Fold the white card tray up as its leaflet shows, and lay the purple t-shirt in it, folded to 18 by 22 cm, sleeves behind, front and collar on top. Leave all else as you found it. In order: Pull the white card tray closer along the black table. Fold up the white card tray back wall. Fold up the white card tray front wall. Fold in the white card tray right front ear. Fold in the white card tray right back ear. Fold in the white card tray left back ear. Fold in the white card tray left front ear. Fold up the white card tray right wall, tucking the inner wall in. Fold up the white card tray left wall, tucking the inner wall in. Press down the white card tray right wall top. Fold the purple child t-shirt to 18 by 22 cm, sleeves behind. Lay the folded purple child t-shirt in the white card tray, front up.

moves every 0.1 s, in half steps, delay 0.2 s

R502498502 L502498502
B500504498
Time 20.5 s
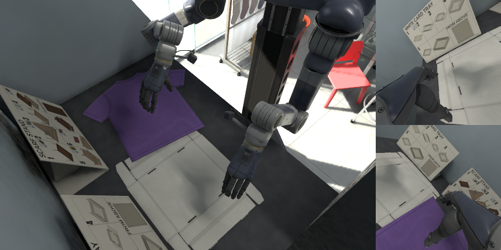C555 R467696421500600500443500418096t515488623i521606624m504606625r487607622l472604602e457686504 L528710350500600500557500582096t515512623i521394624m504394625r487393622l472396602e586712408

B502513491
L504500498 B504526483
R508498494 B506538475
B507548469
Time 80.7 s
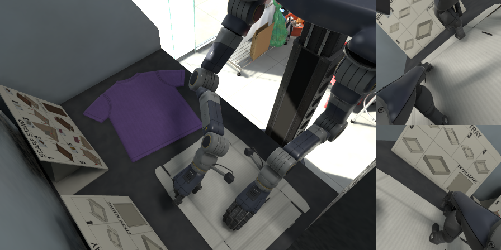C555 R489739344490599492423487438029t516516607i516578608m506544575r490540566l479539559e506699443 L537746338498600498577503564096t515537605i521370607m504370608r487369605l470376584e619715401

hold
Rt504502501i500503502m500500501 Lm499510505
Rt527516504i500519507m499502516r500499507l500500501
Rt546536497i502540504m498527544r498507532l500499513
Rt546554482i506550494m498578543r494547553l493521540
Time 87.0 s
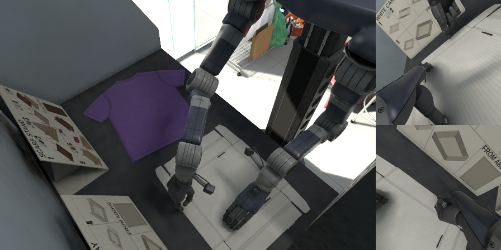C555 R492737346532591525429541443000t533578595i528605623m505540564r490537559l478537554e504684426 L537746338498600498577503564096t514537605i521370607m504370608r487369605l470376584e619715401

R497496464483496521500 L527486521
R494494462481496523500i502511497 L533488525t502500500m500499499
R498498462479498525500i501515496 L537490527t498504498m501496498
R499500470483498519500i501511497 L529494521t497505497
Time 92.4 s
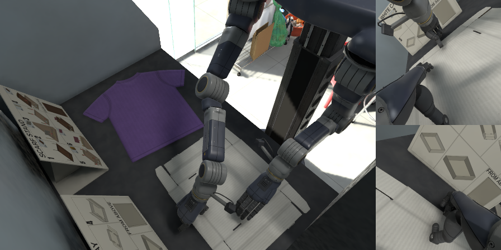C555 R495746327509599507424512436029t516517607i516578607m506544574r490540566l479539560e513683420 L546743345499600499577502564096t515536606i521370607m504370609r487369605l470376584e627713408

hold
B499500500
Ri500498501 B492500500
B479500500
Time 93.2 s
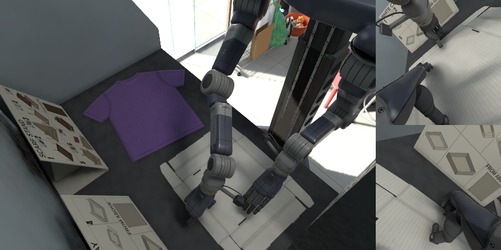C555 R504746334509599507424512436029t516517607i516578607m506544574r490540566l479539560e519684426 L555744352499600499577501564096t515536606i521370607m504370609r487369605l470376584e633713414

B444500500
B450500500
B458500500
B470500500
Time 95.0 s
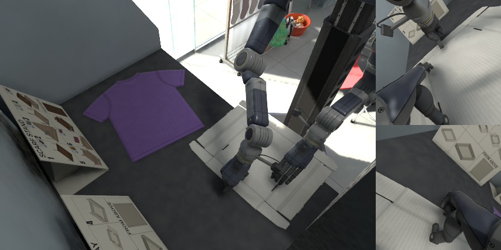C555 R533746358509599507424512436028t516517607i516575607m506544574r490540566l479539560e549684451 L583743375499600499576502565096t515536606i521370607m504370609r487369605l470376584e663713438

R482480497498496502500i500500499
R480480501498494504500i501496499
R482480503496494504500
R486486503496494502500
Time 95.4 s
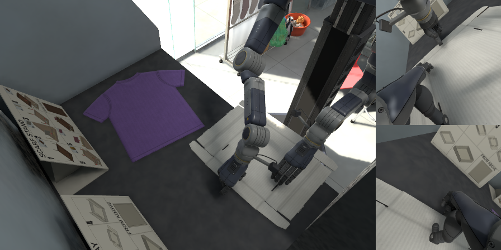C555 R530743357508599507425511434031t516517607i515582609m506544574r490540566l479539560e548682450 L583744375499600499576502565096t515536606i521370607m504370609r487369605l470376584e663713438

R492494502
hold
hold
Rt504502501i500502501m500500501
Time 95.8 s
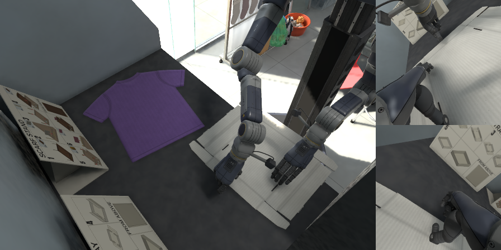C555 R527740357506600505428508431029t516517607i516578608m506544574r490540566l479539560e546683452 L583743375499600499576502565096t515536606i521370607m504370609r487369605l470376584e663713438

Rt527515504i500518506m499499515r500499505l500500501
Rt546535497i502540504m498529545r498509534l499500516
Rt546553483i505555490m498582543r494551553l492522540
Rt523561469i508539488m499600511r493595529l483566535
Rt495553469i508518489m500572484r495586498l481579506
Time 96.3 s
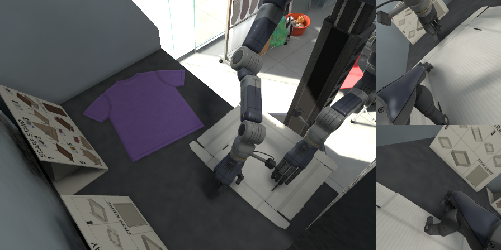C555 R527741357506600505428508431026t545531611i516599615m505546598r490539579l478538565e546683452 L583743375499600499576502565096t515536606i521370607m504370609r487369605l470376584e663713438

Rt486533479i506508493m501531482l486555485
Rt490514490i503502497m500507494l496517490
Rt497504497i500485509m500491505r500499500l499503497
Rt502498503i497459514m500467513r502481510l502492505
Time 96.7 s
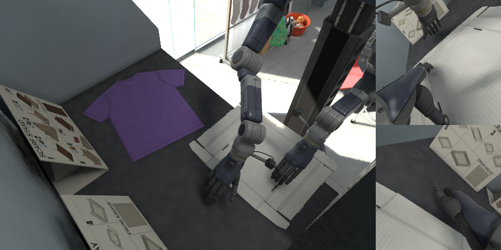C555 R527741357506600505428508431030t564599576i526640601m504647608r483636606l459616592e546683452 L583743375499600499576502565096t515536606i521370607m504370609r487369605l470376584e663713438

Rt503496505i497449504m501450507r503458509l506474509
Rt500496506i498461495m501454496r503452499l509459504
Rt501497504i499482494m500473493r502464491l507465495
Rt501497502i500493497r501483493l504479493
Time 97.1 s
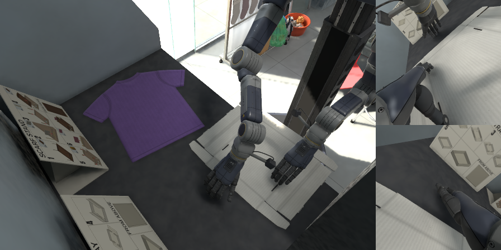C555 R527741357506600505428508431000t562600576i524600612m505613620r485614614l461606596e546683452 L583743375499600499576502565096t515536606i521370607m504370609r487369605l470376584e663713438

Rm500495498
Rt502498500i500499499l501497499
R500500504498500500500 L500498504498500504500
R496502508496500496500 L500494506492500508500
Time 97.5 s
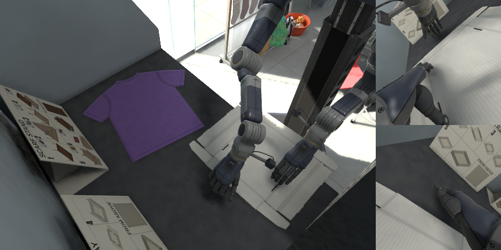C555 R527741357506600505428508431000t563597579i523580605m505585612r487579606l468570592e546683452 L583743375499600499576502565096t515536606i521370607m504370609r487369605l470376584e663713438

R494502512492500492500 L498492508488500512500
R494502512492500492500 L498490508488500512500
R494504510492500492500 L498492508488500512500
R494502510492500492500 L498494508488500512500
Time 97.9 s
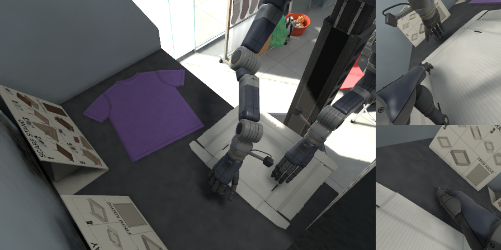C555 R526741358510599501428508431000t565595579i523580605m505584611r487578606l468569591e544686456 L583742376492599493576511564096t515536606i521370607m504370609r487369605l470376584e668711442

R494504512492500492500 L500496506492500510500
R494504510492500492500 L502502504
R494504510492500492500 L502508502
R494502508492500492500 L502510502
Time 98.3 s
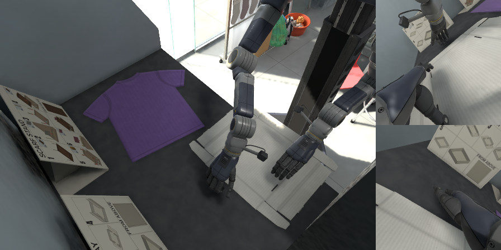C555 R525742359515599496429508431000t565595579i523580605m505584611r487578606l468569591e543688459 L582741376484598487575520563096t515536606i521370607m504370609r487369605l470376584e672709446

R496504508494500494500 L502508502
hold
hold
R500498502
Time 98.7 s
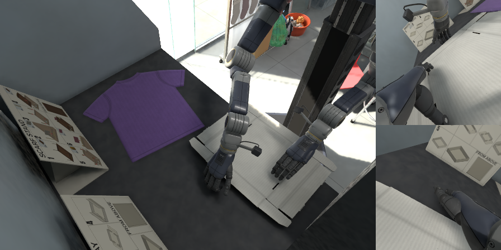C555 R524743361520597490429508430000t565595579i523580605m505584611r487578606l468569591e542691463 L582743377484598487575520563096t515536606i521370607m504370609r487369605l470376584e672708446

hold
R500498504500496500500
R502498506500488500500 L500502502
R504498508500484500500
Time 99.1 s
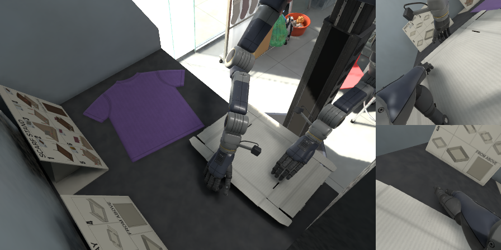C555 R524743361520597490429508430000t565595579i523580605m505584611r487578606l468569591e542691463 L582743377484598487575520563096t515536606i521370607m504370609r487369605l470376584e672708446

R504498508500482500500
R504498508500482500500
R504498508500482500500 L502502500
R504500506500486500500
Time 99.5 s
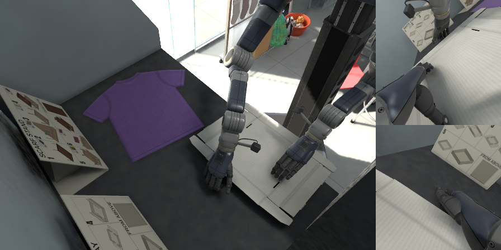C555 R524743362521597493437508423000t565595579i523580605m505584611r487578606l468569591e541692465 L582743377484598487575520563096t515536606i521370607m504370609r487369605l470376584e672708446

R502500504 Lt500500501
L500500502
hold
hold
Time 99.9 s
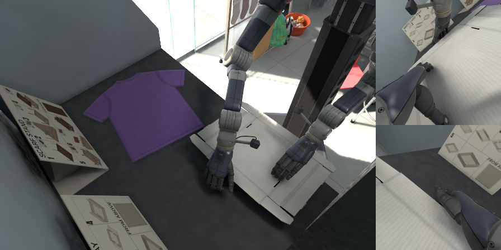C555 R525743363522597495445508417000t565595579i523580605m505584611r487578606l468569591e540692466 L582744377484598487575520563096t515536606i521370607m504370609r487369605l470376584e672708446

R500498502
R502498502
R508498508
R515498515
R517498519
R519500517 Lt500500499
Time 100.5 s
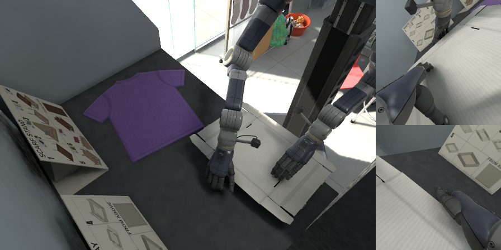C555 R526743364522597495445508417000t565595579i523580605m505584611r487578606l468569591e541693467 L582743377485598487575520563096t515537607i521370607m504370608r487369605l470376584e672708446

R519500517
R517500517
R510498510
hold
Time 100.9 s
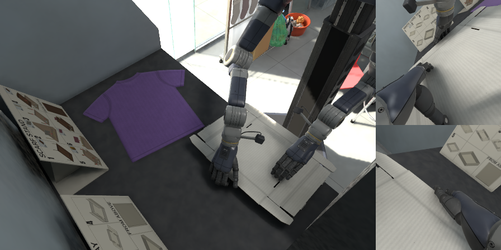C555 R530743368522597495445508417000t565595579i523580605m505584611r487578606l468569591e542696471 L582744377484598487575520563096t515537605i521370607m504370608r487369605l470376584e672708446

Lt500499501
hold
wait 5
L494490498
L488480494
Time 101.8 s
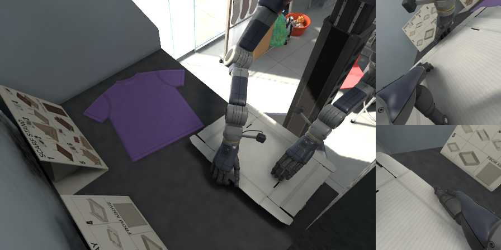C555 R531743369522597495445508417000t565595579i523580605m505584611r487578606l468569591e542697472 L582744377485598487575520563096t515536606i521370607m504370608r487369605l470376584e672708446

L482478493500498500500
L480480493502496496500
L476486495506496494500
L476492493506494494500
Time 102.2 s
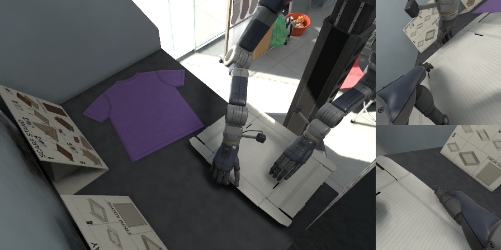C555 R531743368522597495445508417000t565595579i523580605m505584611r487578606l468569591e542697472 L579740375485598487574519564096t515536606i521370607m504370608r487369605l470376584e669710443

L480500493506494492500
L484506497508496492500t500501500
L488516498508498492500
L492522500508500492500
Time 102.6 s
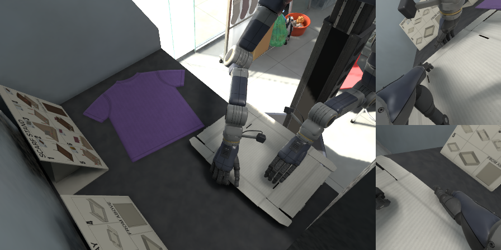C555 R531743368522597495445508417000t565595579i523580605m505584611r487578606l468569591e542697472 L574739374492599492572512568096t515536606i521370607m504370608r487369605l470376584e662714437

L496526502508500492500
L498526502508500492500
L500520502
Lt499499500
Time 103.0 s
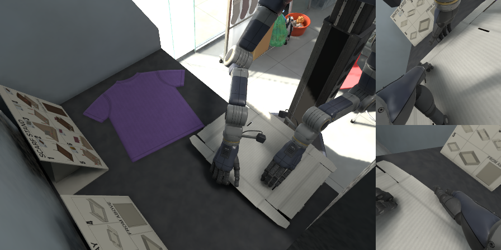C555 R531744369522597495445508417000t565595579i523581605m505584611r487578606l468569591e542697472 L573744374498600497573503569096t515537606i521370607m504370608r487369605l470376584e657715432

R500494498
Ri501499499 Li500501500
Lt501499501
Ri501499498
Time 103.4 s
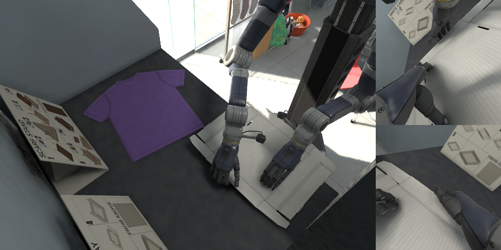C555 R531744369522597495445509417000t565595579i523581606m505584611r487578606l468569591e542697471 L572745373498600498572503569096t514537605i521370607m504369607r487369605l470376584e657715432

Lm501502502
hold
Ri500499499
Lt501499502i500501501m501502503
hold
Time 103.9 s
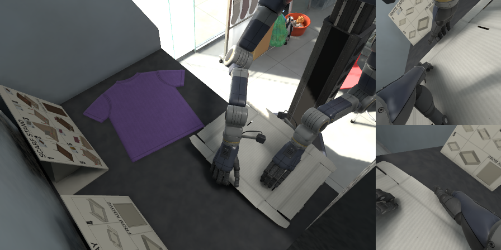C555 R531744368522597495445509417000t565595579i523580605m505584611r487578606l468569591e542697471 L573745373498600498572503569096t515537606i521370607m504369607r487369605l470376584e657715432

Lt501498502m501503503
L502512502
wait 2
Ri500499500
L502516504i501501501
L502518504m501504503
L502520502
Li500501501
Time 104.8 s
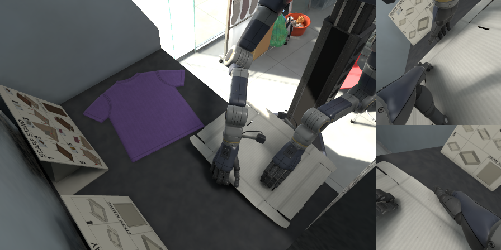C555 R531744368522597495445509417000t565595579i523580605m505584611r487578606l468569591e542697471 L572745373498600498572503569096t515537606i521370607m504369608r487369605l470376584e657715432

L504520504
Ri500499498 L504522504
hold
L504522504
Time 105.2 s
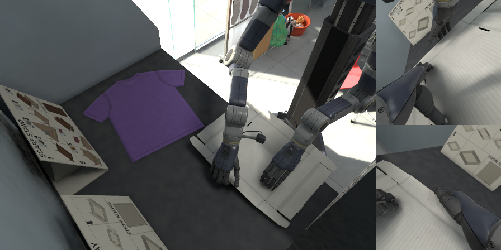C555 R531744369522597496445509417000t565595579i523581606m505584611r487578606l468569591e542697471 L572745373498600498572503569096t515537605i521370607m504369608r487369605l470376584e657715432

Lt500497503
Ri501498498
Lm501504504
Li500501500
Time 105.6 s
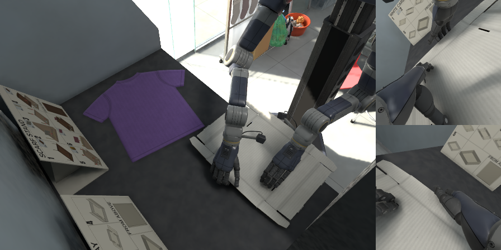C555 R531744369522597496445509417000t565595579i523581605m505584611r487578606l468569591e542697471 L572745373498600498572503569096t515537605i521370607m504369608r487369605l470376584e657715432

L504522504
Lt501496504i499500500
Lm501505504
R502490502
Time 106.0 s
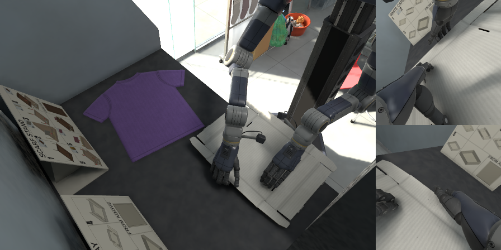C555 R531744369522597496445509417000t565595579i523581605m505584611r487578606l468569591e542697471 L572745373498600498572503569096t515537605i521371607m504369608r487369605l470376584e657715432

R504486504i500498497e494500508
R508484508e494502510 Li501500500
R510484508 L504524504
R510486510
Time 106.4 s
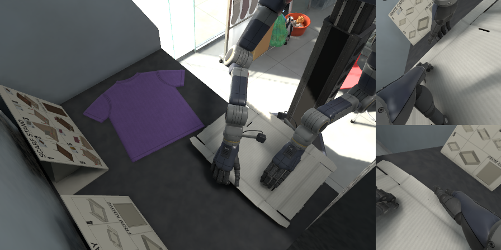C555 R531743369522597496445509417000t565595579i523581605m505584611r487578606l468569591e541697471 L572745373498600498572503569096t515537605i521370607m504369608r487369605l470376584e657715432

R512486510i501495498
R514486509
R514488509i501494498l500499499 L504522502
Ri501493497 Lm499505504
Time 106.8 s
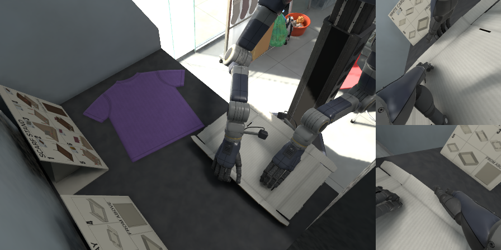C555 R532741371522597495444509417000t565595579i523583605m505584611r487578606l468569592e541698473 L572745373498600497573503569096t515537605i522370607m505369608r487369605l470376584e657715432

hold
hold
Ri500494498 L504522502
Ri500494498
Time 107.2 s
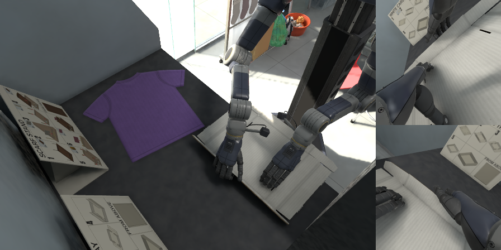C555 R533739372522597495444509417000t565595579i524582604m505584611r487578606l468569591e542698474 L572746373498600498573503569096t515537605i522370607m505369608r487369605l470376584e657715432

Ri500494498 Lt501495504
Lm499505504
L504522502
Lm498505504
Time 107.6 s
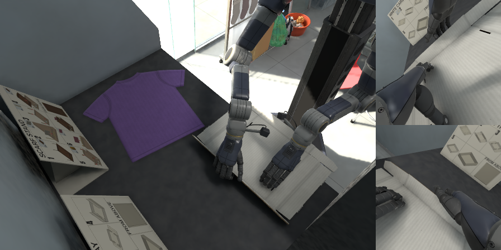C555 R534740372522597495444509417000t565595579i523581605m505584611r487578606l468568591e542698474 L572746373498600498573503568096t515537605i522370607m505369608r487369605l470376584e657715432

R510496504
R514494509
R519496513i500494498
R519498513 L506522502
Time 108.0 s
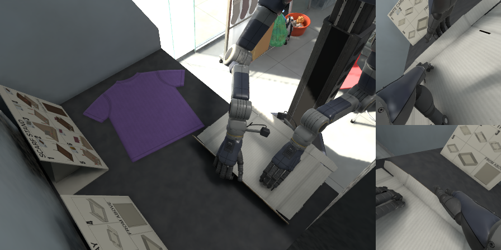C555 R534739372522597495444509417000t565595579i523580605m505584611r487578606l468568591e542699474 L572746373498600498573503568096t515537605i522370607m504370608r487369605l470376584e657715432

R519498513
R521500515i500494497
R521504515 L504522502m499505503
R521508515i500493497
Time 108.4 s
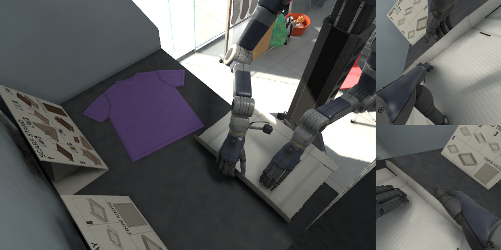C555 R536739374522597494444508417000t565595579i523581605m505584611r487578606l468568591e543700477 L572746374498600498573503568096t515537605i522370607m504370608r487369605l470376584e657715432

R519510515
R517510513
L506522500
Ri500493499
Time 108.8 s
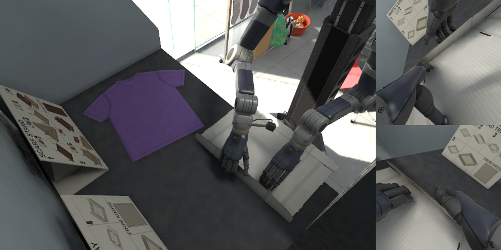C555 R539739376522597494444507417000t565595579i523581604m505584611r487578606l468568591e544702479 L572746374498600498573503568096t514537605i522370607m504370608r487369605l470376584e657715432

R506508506 Lt502495505
Lm498505504
hold
Ri500494500
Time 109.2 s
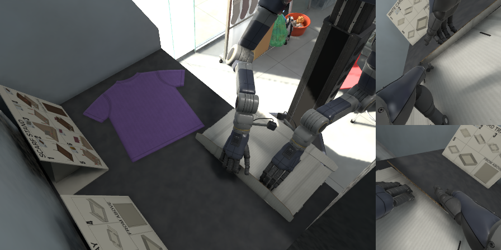C555 R540739377522597494444507417000t565595579i523580604m505584611r487578606l468568591e545703479 L572746373498600498573503568096t515537605i522370607m504370608r487369605l470376584e657715432

R500506502
R492502492i500495500
R485500487
R483504485i500497499
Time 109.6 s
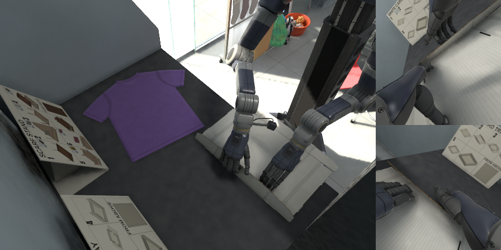C555 R540739377522597494444507417000t565595579i523579605m505584611r487578606l468568591e545703479 L572746373498600498573503568096t515537605i522370607m504370608r487369605l470376584e657715432

R481508483i500498499
R479510483i500499500
R481510483i500501500
R483508485
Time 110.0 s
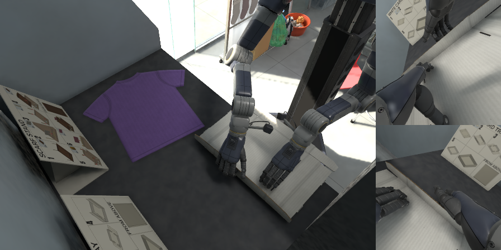C555 R535738373522597494445507417000t565595579i523576604m505584611r487578606l468568591e543700475 L572746373498600498573503568096t515537605i522370607m504370608r487369605l470376584e657715432

R490506490i500502501
Ri500503501 Lt501494505m497505505
hold
hold
